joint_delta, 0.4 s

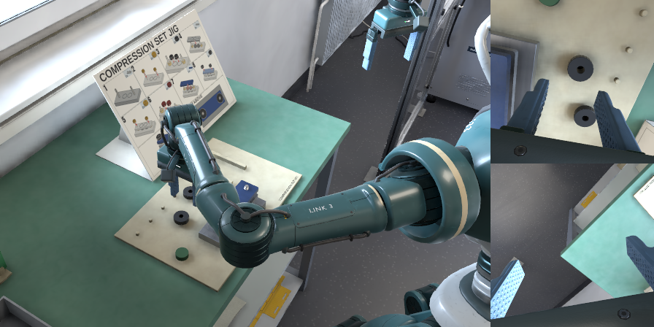R joints 125 9 -95 80 -56 97 -109, 416 17 326, 0 0 -100, 0 100 0, 110. L joints 53 83 -49 89 86 -94 -51, 398 530 95, -1 0 -100, 83 56 -1, 50. Torso joints 395. Base. Camera -366 798 933, 65 -35 -67, -43 -90 5

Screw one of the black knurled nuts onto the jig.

L470490485470488549479500 B500500500
